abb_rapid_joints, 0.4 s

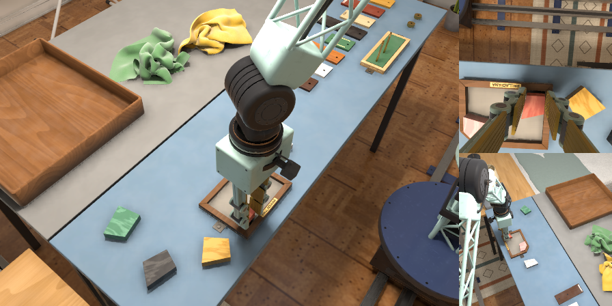R joints -58 49 100 0 31 63, 460 678 59, 0 0 -100, 9 100 0, 36. Torso joints 155. Camera 224 1064 799, 38 -51 -77, -80 -60 0
MoveAbsJ [-57.7,48.9,99.8,-0.2,31.1,63.1], vmax, fine, tool0;
g_MoveTo 35.6;
Set_torso [155.0];

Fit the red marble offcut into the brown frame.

MoveAbsJ [-57.7,49.2,99.9,-0.1,30.7,63.0], vmax, fine, tool0;
g_MoveTo 33.7;
